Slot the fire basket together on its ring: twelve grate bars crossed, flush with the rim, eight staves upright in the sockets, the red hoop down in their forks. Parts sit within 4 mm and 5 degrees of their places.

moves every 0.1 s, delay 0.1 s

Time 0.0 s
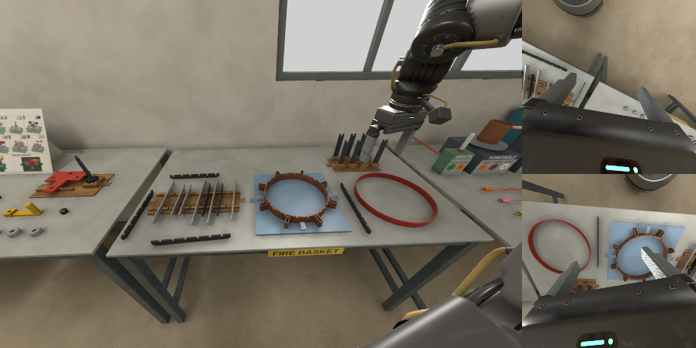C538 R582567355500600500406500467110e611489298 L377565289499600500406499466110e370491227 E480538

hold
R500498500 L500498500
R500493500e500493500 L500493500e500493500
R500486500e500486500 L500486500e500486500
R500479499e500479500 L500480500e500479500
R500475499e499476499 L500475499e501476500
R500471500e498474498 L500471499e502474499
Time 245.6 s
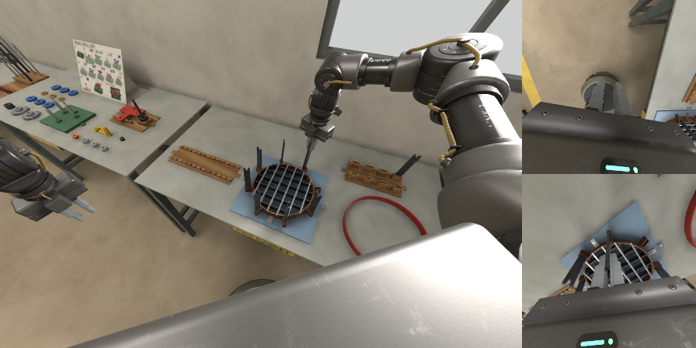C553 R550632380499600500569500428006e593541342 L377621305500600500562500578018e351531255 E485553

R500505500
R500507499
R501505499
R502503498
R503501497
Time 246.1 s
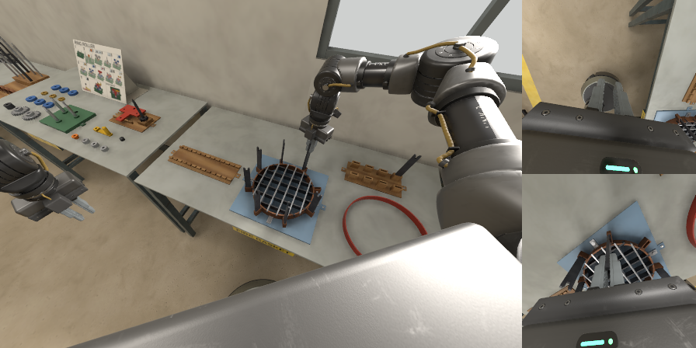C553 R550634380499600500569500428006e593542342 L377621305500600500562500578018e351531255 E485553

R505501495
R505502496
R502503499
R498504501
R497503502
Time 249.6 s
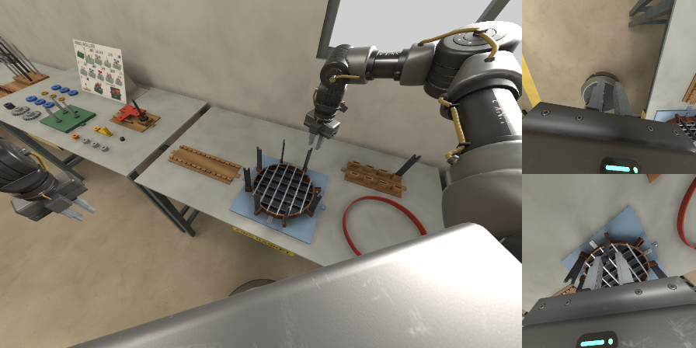C553 R557626380500600500564500423024e599535339 L377621305500600500562500578018e351531255 E485553

R557499495500518500500
R560501495500519500500
R560502496500519500500
R559502495500519500500
R559502495500520500500e530502478
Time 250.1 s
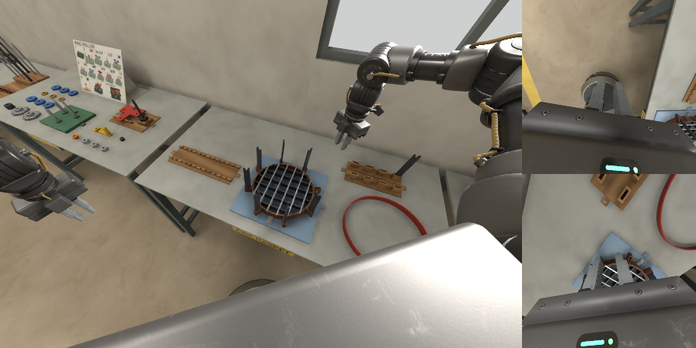C553 R581626378500600500541501409024e614537331 L377621305500600500562500578018e350531255 E485553

R559502496500520500500e527504479
R560502496500520500500e524504480
R560502495500519499500
R560502495500519499500
R559502495500519500500
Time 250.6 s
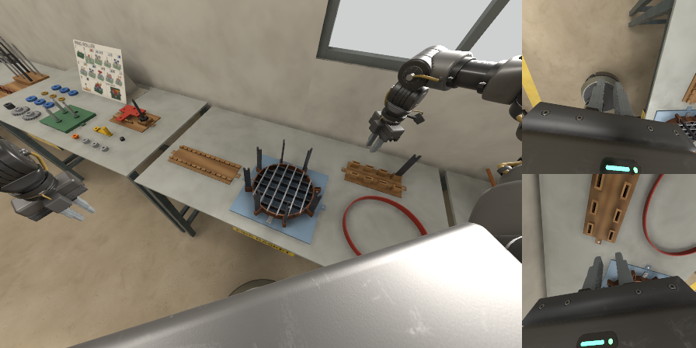C553 R610627375500600500509500400024e628539320 L377621305500600500562500578018e351531255 E485553

R559502495500519500500
R559502496500519500500
R558502496500519499500
R554502496500518499500
R547502496500516499500
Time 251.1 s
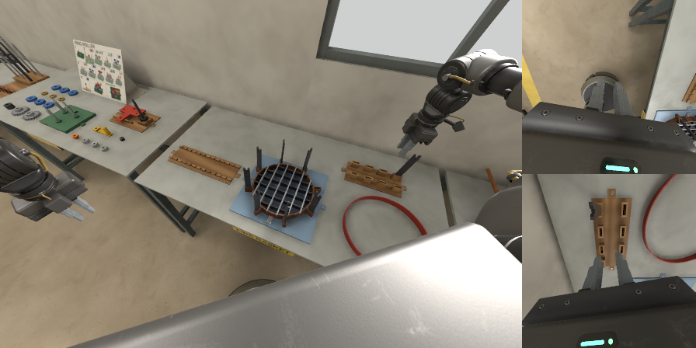C553 R638628373499600500477500403024e634542315 L377621305500600500562500578018e351531255 E485553

R536501497500512499500
R525501498500508499500
R512500500
hold
hold
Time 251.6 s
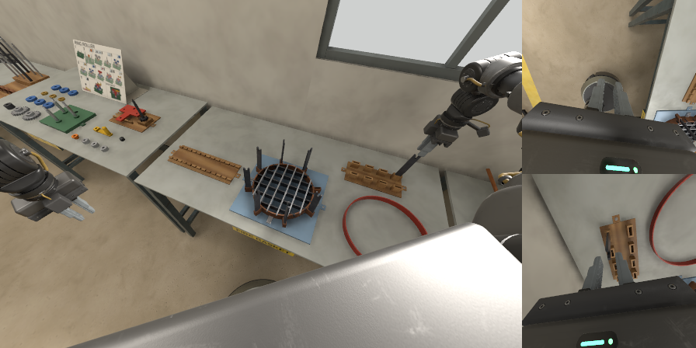C553 R655628372500600500459500409024e632545317 L377621305500600500562500578018e351531255 E485553

hold
hold
hold
R501508500
R501517500500501501500
R500526500
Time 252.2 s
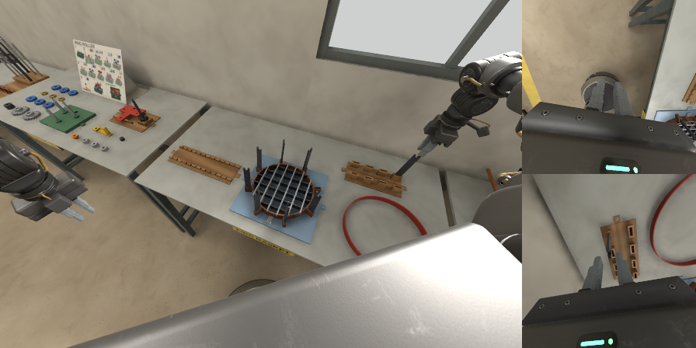C553 R655629372500600500459500409024e632545317 L377621305500600500562500578018e351531255 E485553

R500530500
R500527500
R500520499
R500510500
hold
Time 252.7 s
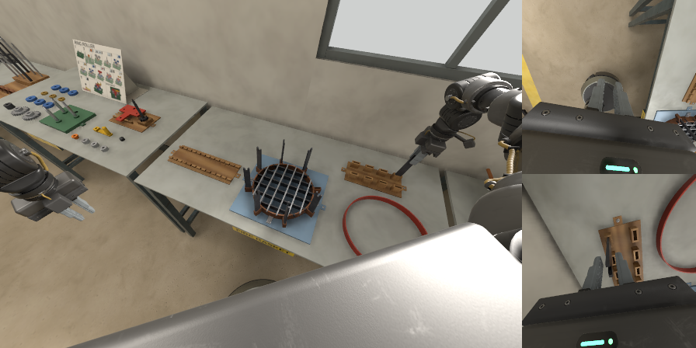C553 R655642372499600500459500409024e631552318 L377621305500600500562500578018e351531255 E485553

hold
R500500500500500500476
hold
hold
hold
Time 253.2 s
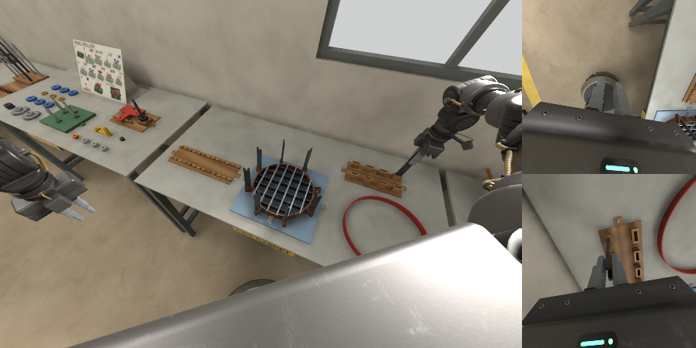C553 R655642372499600500458500409006e630553319 L377621305500600500562500578018e351531255 E485553

hold
hold
R499491500
R499481500
R498470500
R496466498500499500500
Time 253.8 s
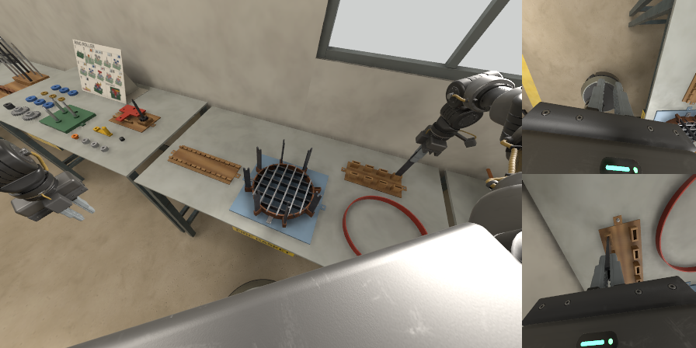C553 R655637372500600500458500409006e631549318 L377621305500600500562500578018e350531255 E485553

R485467496500498500500
R473474494500497500500
R458484492500495500500e514488482
R447492490500493500500e512492484
R441497489500492500500e508495489
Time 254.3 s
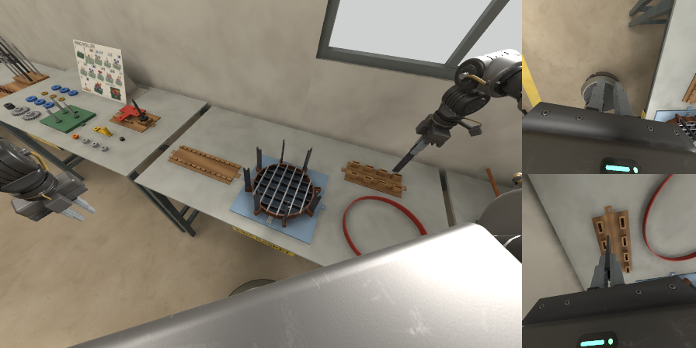C553 R643626370500600500463500407006e636544312 L377621305500600500562500578018e350531255 E485553

R438499488500493500500
R438499488500493501500
R438500488500493501500
R439500489499492501500e489492513
R438500489499492501500e485489517
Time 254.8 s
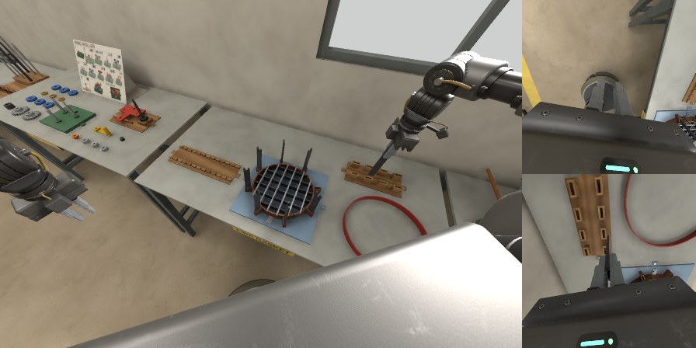C553 R614626364500600501475501403006e638542310 L377621305500600500562500578018e351531255 E485553

R438499489499492501500e481488520
R438500488500493500500e480492521
R439500488500493500500e474493525
R439500488499493501500e472495526
R441501489499493501500e468495527
